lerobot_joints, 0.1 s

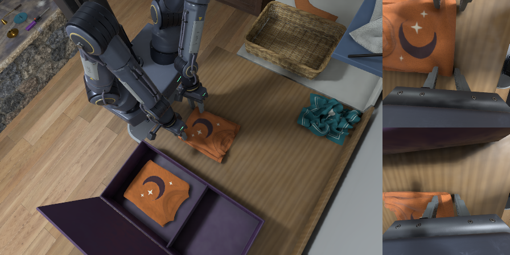R joints -48 36 -42 138 14 5 85, 340 -157 24, 22 0 -97, -97 -3 -22, 37. L joints -26 43 13 128 -80 24 22, 330 -18 24, 22 -18 -96, -98 -4 -21, 37. Torso joints 461. Base. Camera 668 -343 944, -31 24 -92, 81 57 -13
{"right_j1.pos": -47.5, "right_j2.pos": 35.9, "right_j3.pos": -41.9, "right_j4.pos": 138.2, "right_j5.pos": 13.9, "right_j6.pos": 4.8, "right_j7.pos": 85.3, "right_grip.pos": 34, "left_j1.pos": -26.4, "left_j2.pos": 42.6, "left_j3.pos": 13.0, "left_j4.pos": 128.4, "left_j5.pos": -79.7, "left_j6.pos": 24.1, "left_j7.pos": 22.1, "left_grip.pos": 33, "t1.pos": 461.1, "forward.pos": 0.0, "left.pos": 0.0, "turn_left.pos": 0.0}

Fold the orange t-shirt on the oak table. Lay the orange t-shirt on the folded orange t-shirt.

{"right_j1.pos": -46.1, "right_j2.pos": 36.7, "right_j3.pos": -40.4, "right_j4.pos": 138.1, "right_j5.pos": 14.2, "right_j6.pos": 3.7, "right_j7.pos": 85.2, "right_grip.pos": 34, "left_j1.pos": -26.9, "left_j2.pos": 43.6, "left_j3.pos": 12.0, "left_j4.pos": 128.4, "left_j5.pos": -81.9, "left_j6.pos": 23.4, "left_j7.pos": 24.2, "left_grip.pos": 33, "t1.pos": 461.1, "forward.pos": 0.0, "left.pos": 0.0, "turn_left.pos": 0.0}
